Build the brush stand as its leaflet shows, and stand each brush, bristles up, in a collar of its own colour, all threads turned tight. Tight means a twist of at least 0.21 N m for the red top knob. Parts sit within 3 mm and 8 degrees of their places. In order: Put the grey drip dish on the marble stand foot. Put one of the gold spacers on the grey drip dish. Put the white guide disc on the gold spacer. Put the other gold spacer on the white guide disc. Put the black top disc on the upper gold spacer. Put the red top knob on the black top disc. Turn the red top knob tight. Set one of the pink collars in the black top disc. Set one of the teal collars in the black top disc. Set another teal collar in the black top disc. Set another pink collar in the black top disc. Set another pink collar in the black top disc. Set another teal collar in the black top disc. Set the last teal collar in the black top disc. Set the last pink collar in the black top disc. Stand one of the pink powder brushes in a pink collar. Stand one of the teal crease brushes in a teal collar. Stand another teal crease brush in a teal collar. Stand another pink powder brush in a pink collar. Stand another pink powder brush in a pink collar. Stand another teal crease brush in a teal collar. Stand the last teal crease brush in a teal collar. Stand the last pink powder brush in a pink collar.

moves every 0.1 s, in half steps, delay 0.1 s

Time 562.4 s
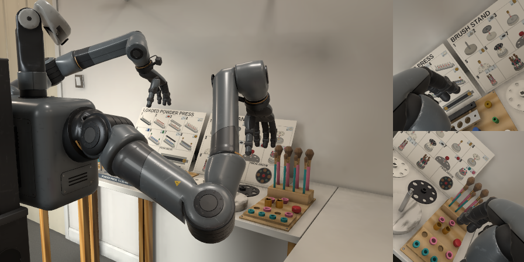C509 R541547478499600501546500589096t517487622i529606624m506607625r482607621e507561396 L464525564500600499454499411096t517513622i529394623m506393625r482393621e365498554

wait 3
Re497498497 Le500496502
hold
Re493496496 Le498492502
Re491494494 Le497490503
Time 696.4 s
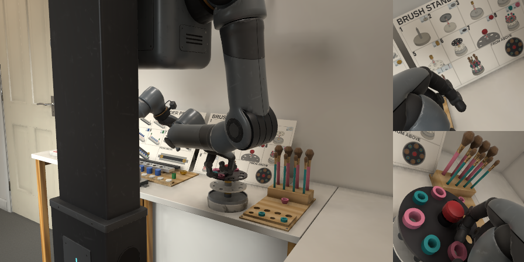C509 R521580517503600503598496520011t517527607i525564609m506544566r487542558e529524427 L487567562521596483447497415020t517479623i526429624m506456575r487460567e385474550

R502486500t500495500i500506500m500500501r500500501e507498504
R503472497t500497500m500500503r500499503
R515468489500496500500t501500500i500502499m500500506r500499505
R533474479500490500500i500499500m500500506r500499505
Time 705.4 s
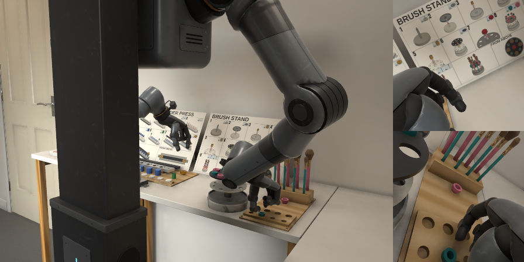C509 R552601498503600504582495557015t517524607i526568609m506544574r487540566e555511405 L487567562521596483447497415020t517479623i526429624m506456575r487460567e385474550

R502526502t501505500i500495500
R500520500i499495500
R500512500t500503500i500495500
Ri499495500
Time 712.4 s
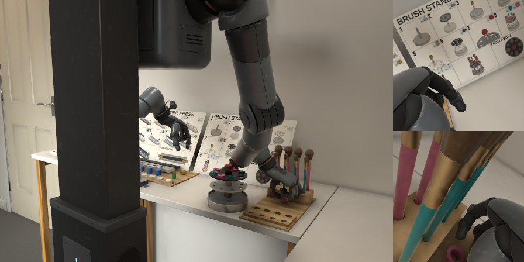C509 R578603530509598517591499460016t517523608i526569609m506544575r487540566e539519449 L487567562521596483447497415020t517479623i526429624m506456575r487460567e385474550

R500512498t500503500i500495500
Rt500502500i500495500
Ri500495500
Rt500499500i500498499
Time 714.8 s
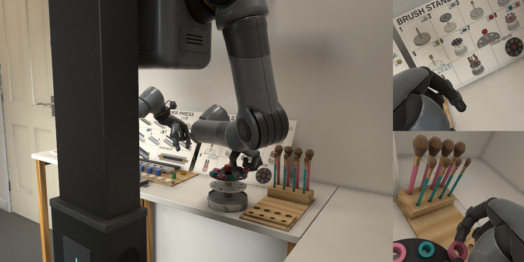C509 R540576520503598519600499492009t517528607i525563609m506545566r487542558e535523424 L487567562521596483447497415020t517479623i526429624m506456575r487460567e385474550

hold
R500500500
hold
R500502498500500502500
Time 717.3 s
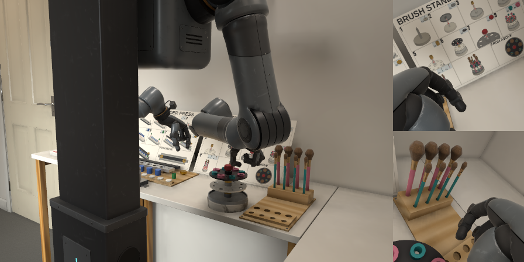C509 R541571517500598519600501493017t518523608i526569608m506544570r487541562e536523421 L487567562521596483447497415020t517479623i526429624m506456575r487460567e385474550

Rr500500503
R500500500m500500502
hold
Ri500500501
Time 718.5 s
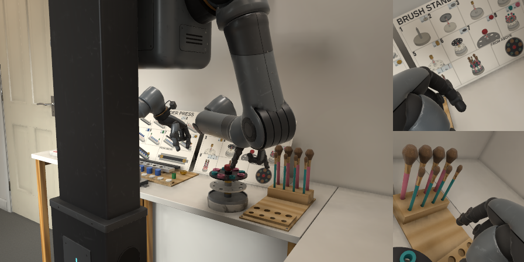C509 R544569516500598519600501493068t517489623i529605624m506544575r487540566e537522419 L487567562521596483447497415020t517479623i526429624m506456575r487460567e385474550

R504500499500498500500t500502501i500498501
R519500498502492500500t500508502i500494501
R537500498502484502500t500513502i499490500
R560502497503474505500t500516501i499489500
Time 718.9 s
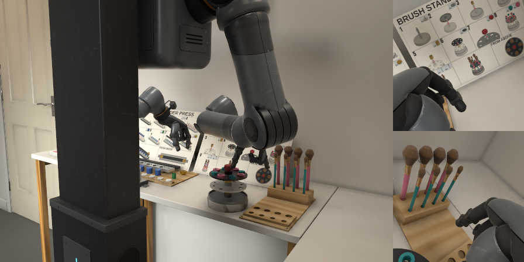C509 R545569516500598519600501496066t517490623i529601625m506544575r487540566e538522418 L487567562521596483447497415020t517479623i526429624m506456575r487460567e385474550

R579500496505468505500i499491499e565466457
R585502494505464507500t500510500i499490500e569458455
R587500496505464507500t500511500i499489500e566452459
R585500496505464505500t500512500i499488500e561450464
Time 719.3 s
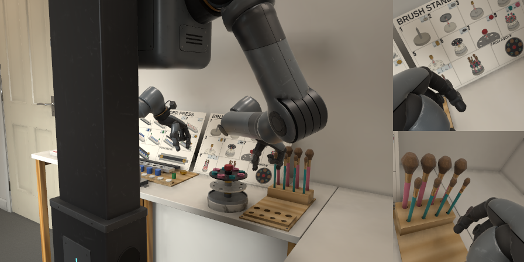C509 R560570515491598520598505518043t517506624i527587625m506544575r487540566e551515410 L487567562521596483447497415020t517479623i526429624m506456575r487460567e385474550

R585500496505464505500t500510500i499488500e558448469
R585502496505464505500t500507500i499488500e556446477
R584500498505464505500t500507500i500495500e556444487
R582500501505464507500t500508500i500495500e553444499
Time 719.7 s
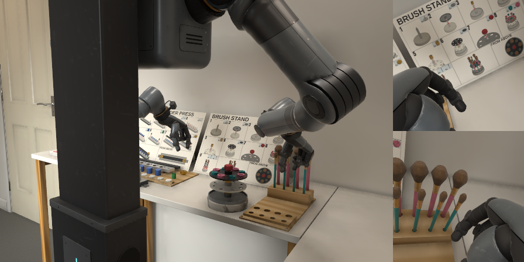C509 R579571514482596519589508545023t517518624i526572625m506544575r487540566e564504403 L487567562521596483447497415020t517479623i526429624m506456575r487460567e385474550

R576500508507464508500t500501499i500494499m500500499e552446513
R566502516507464508500t500501500i500497500m500500501e549448527
R561502521505464505500t500501500i500498500m500500501e550448543
R555500530505464505500t500507499i500496499m500500499r500500499e549448558
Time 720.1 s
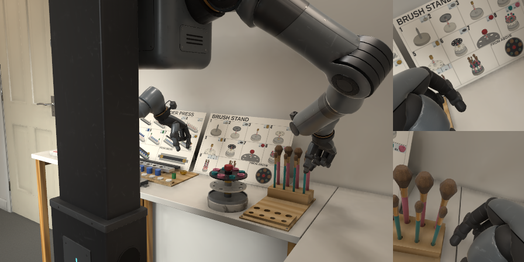C509 R593571515473595517575510565015t517523624i525566625m506544574r487540566e575492406 L487567562521596483447497415020t517479623i526429624m506456575r487460567e385474550

R549500537503464507500t500501500i500501500m500500499r500500501
R541500546503466505500t499501500e531466582
R538500553505466505500m500500501r500500501e509500584
R524502560503464507500e490524592
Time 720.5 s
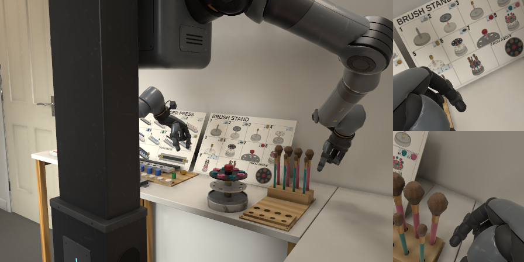C509 R606571523465593510551510585012t517526624i525565625m506544574r487540567e585482421 L487567562521596484447497415020t517479623i526429624m506456575r487460567e385474550

R512498566505464505500
R507498561505470505500
R502500546503478503500
R501500525500488500500
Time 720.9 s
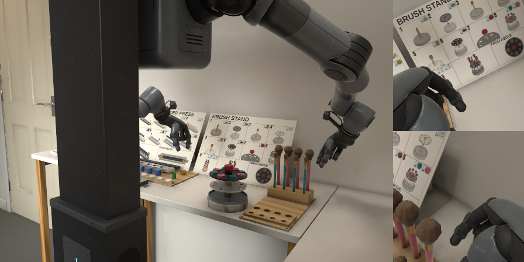C509 R610571536458591504527508596013t516526624i525567625m506544575r487540567e581487442 L487567562521596483447497415020t517479623i526429624m506456575r487460567e385474550

hold
R501500496500500500500
hold
hold
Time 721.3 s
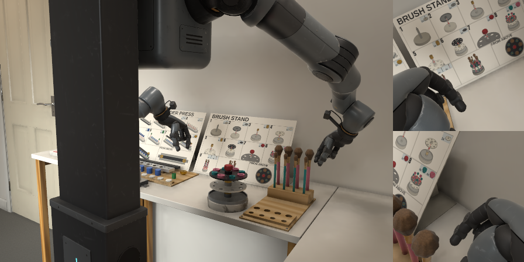C509 R610571540458591502522508597013t516526624i525567625m506544575r487540567e579488449 L487567562521596483447497415020t517479623i526429624m506456575r487460567e385474550

hold
hold
R488504497500500498500
R477508495501500496500
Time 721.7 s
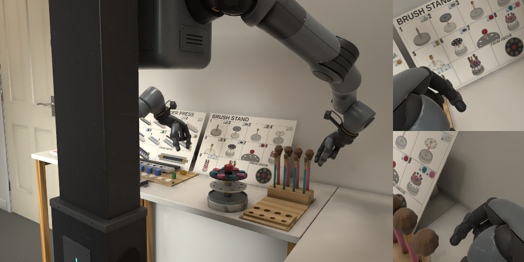C509 R610571540458591502522508597013t516526624i525567625m506544575r487540567e579488449 L487567562521596483447497415020t517479623i526429624m506456575r487460567e385474550

R470508496501500496500
R470504496t501504500i500497500
R472502498t501506500i500495500
R480500500
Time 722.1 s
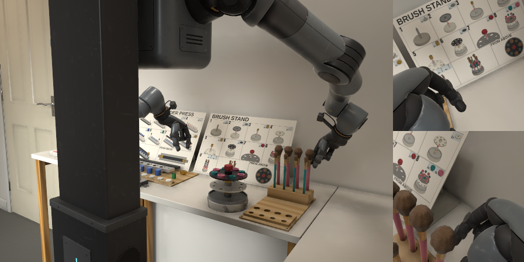C509 R605572539460592502522507597013t516526624i525567625m506544575r487540567e581488443 L487567562521596483447497415020t517479623i526429624m506456575r487460567e385474550

R485502501t500505500i500495500
Rt500504500i500495500
Rt500504500i500495500
Rt500505500i500494500
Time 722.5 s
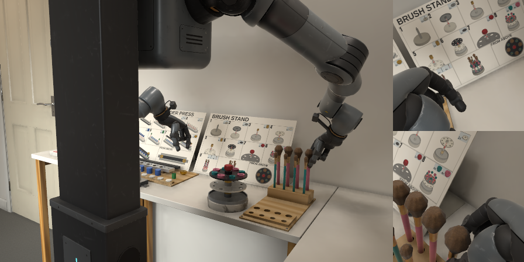C509 R601573539460592502522507597002t517533624i525560625m506544575r487540567e581488441 L487567562521596483447497415020t517479623i526429624m506456575r487460567e385474550

Rt500503499i500497499m500500499r500500499
Rt501507498i500493497m500500497r500500497
Rt501508497i499492496
Rt501509497i499491497m500500497r500500497
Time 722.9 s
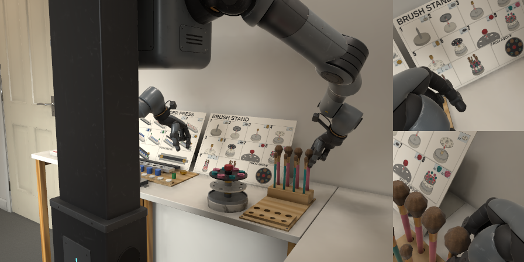C509 R601573539460592502522507597000t517534624i524558625m506544574r487541566e581488441 L487567562521596483447497415020t517479623i526429624m506456575r487460567e385474550

R500496500m500500497r500500497
R502482498m500500497r500500497
R502464498t502508498m500500497r500500497
R502444500500500502500e520468484
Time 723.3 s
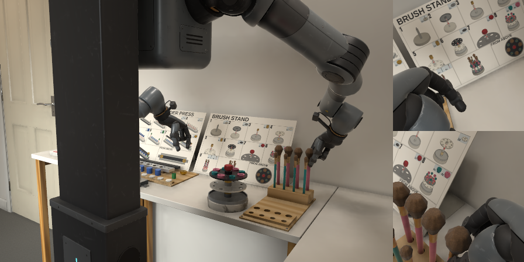C509 R601571539460592502522507597000t516535623i524558625m506544570r487541562e582488440 L487567562521596483447497415020t517479623i526429624m506456575r487460567e385474550

R504430501499498504500t503508498i499491497m500500497r500500497e522462484
R502416500499496504500e521458480
R500404500500494502500e522456476
R500396500500492500500m500500497r500501498e520452476
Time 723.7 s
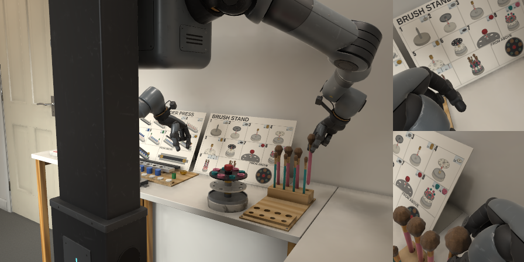C509 R602557539458591501521508597000t516535623i524558625m506544567r487541559e586480436 L487567562521596483447497415020t517479623i526429624m506456575r487460567e385474550

R498394500500492500500e517454479
R494398501500492502500e512456482
R490404500500492502500m500501499r500502499e511460488
R480416500500492502500e509462488
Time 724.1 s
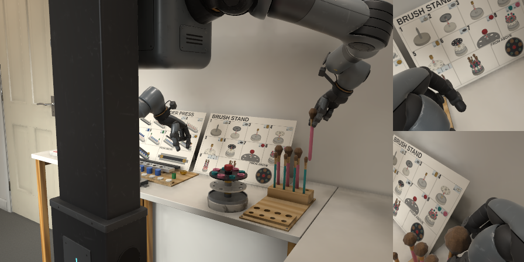C509 R601534538459591499516508598000t516535623i524558625m506544564r487542557e590470431 L487567562521596483447497415020t517479623i526429624m506456575r487460567e385474550

R467426499500492500500
R453438498500492500500
R441452498500492502500
R429466497500492502500
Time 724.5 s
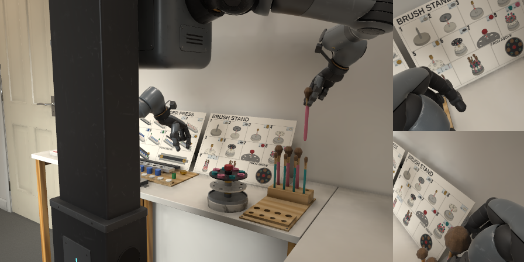C509 R594518538459591497510508599000t516535623i524558625m506545563r486543556e591462427 L487567562521596483447497415020t517479623i526429624m506456575r487460567e385474550

R417476496500492500500
R409488495500494500500
R401500495500494502500
R399510495500492502500
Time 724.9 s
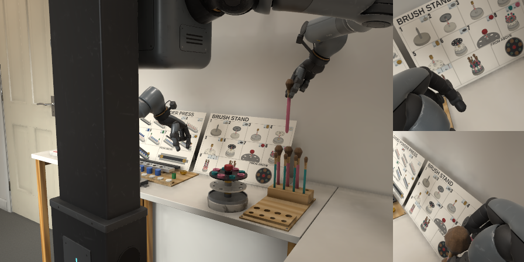C509 R577512537459591495505508600000t516535623i524558625m506545563r486543556e591460424 L487567562521596483447497415020t517479623i526429624m506456575r487460567e385474550

R401518495500492500500
R405528496500492500500
R407534496500492502500e499518516
R409542495500492502500e496526520
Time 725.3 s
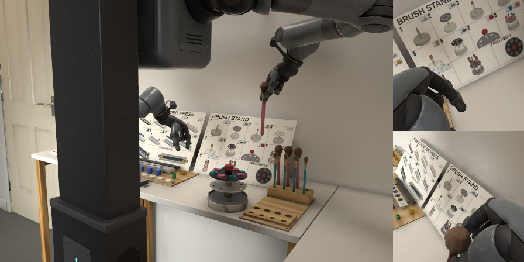C509 R558515536459591492500508600000t516535623i524558625m506545563r486543556e591463425 L487567562521596483447497415020t517479623i526429624m506456575r487460567e385474550

R415548496500494500500
R417560496500494500500
R421566495502492500500
R423566496502492500500
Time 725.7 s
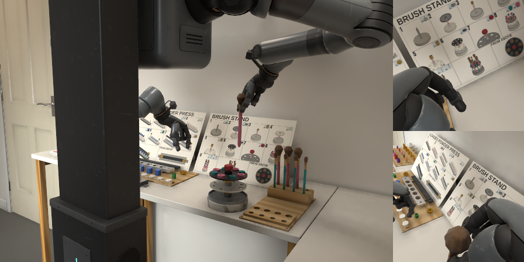C509 R536527535460591489494509599000t516535623i524558625m506545563r486543556e589471430 L487567562521596483447497415020t517479623i526429624m506456575r487460567e385474550

R429562497500494500500
R446548496500496500500
R464532496
R484516499500498500500
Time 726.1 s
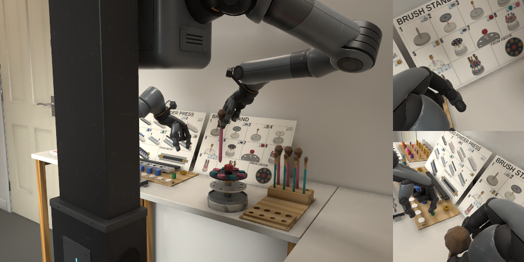C509 R521540534460591488489508599000t516535623i524558625m506545563r486543556e585483435 L487567562521596483447497415020t517479623i526429624m506456575r487460567e385474550

R496506499
hold
hold
R500506502498500500500
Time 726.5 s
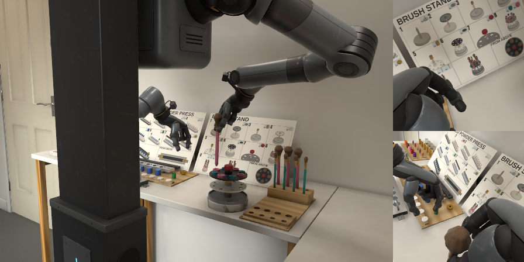C509 R519542534460591487488508599000t516535623i524558625m506545563r486543556e584484436 L487567562521596483447497415020t517479623i526429624m506456575r487460567e385474550

R498514502496500499500t504508498
R500522502
R502530500
R500540498
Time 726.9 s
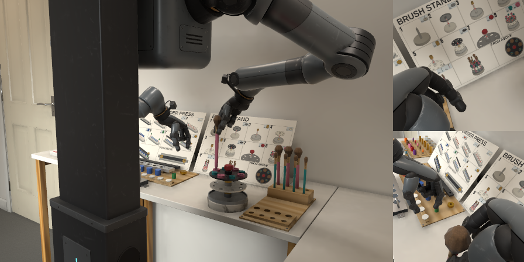C509 R519545534461591486488510599000t517535624i524558625m506545563r486543556e583486437 L487567562521596483447497415020t517479623i526429624m506456575r487460567e385474550

R500550498
R500548500
R500544500
R500546500
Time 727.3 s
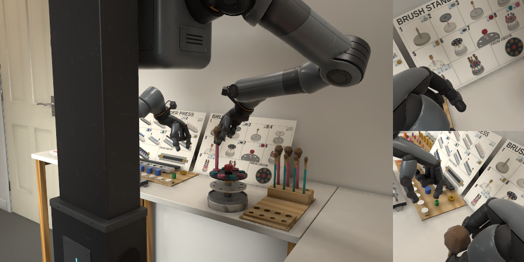C509 R519555534460591486488510599000t518535624i524558625m506545563r486543556e581490437 L487567562521596483447497415020t517479623i526429624m506456575r487460567e385474550

R500546500
R500540500
R500530498
R500516500
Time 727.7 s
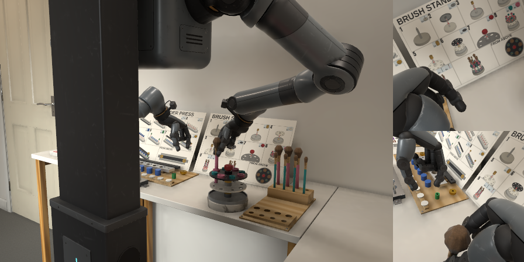C509 R519564535460591486488510599000t518535624i524558625m506545563r486543556e578494438 L487567562521596483447497415020t517479623i526429624m506456575r487460567e385474550

Rt501509498
hold
hold
hold
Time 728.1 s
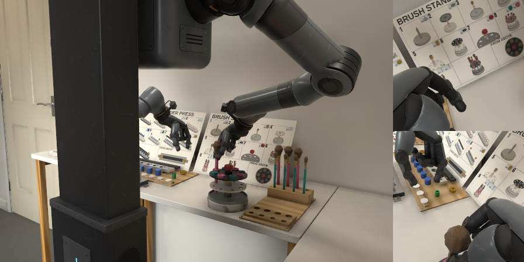C509 R519567535460591486488510599000t517535624i524558625m506545563r486543556e577495438 L487567562521596483447497415020t517479623i526429624m506456575r487460567e385474550

hold
R498500500t501506498i499493497
R496502501t501502499i500498499
R496502501t500499500i500501500
Rt500499500i500501500
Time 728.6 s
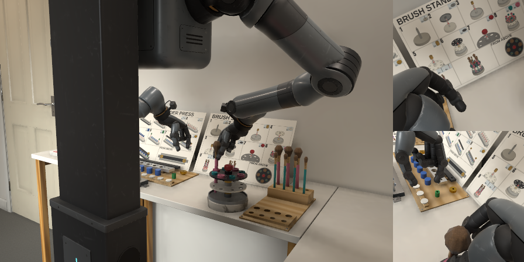C509 R518567535461591486488510599001t517534624i524558625m506545563r486543556e577495438 L487567562521596483447497415020t517479623i526429624m506456575r487460567e385474550

Rt500498500i500502500
R502500502t500498500i500502500
R515496507t500495500i500505500m500500502r500499502e509488508
R534492511t500498500i500502500m500499505r500499504e514478509
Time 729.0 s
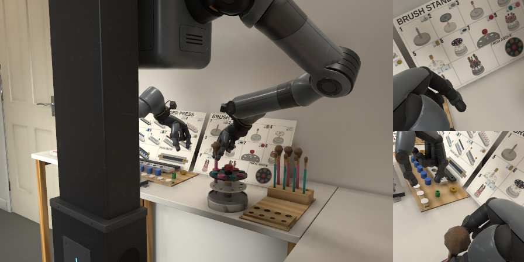C509 R518567535461591486488510599004t517532624i525561625m506545563r486543556e577495438 L487567562521596483447497415020t517479623i526429624m506456575r487460567e385474550

R559488511500504498500t500497500i500503500m500500506r500497506e520468500
R578482507500506500500m500500506r500498507e526460491
R594476500500510500500m500500506r500499505
R602474493500512500500m500499505r500500504
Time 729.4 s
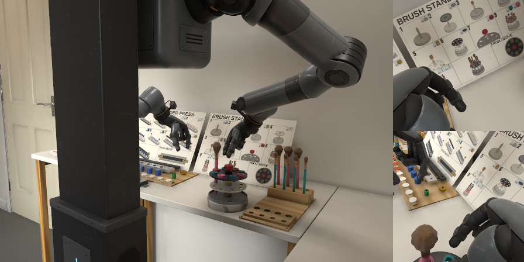C509 R530564537461591487490510599009t516529624i525564625m506544570r487540562e581489438 L487567562521596483447497415020t517479623i526429624m506456575r487460567e385474550

R605478488500512500500
R607480488500512500500
R605484488500512500500r500500501
R609488489500514500500
